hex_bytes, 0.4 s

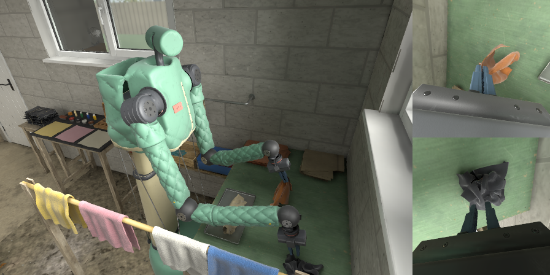R 331 1037 674, 21 97 -13, 89 -24 -38, 18. L 376 940 1035, 42 89 -18, -82 46 35, 2. Base. Camera 1974, -3 53 85, 100 6 0

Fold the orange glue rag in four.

8007FF7FE800800800D658087E28517E58087FAF7F800800800
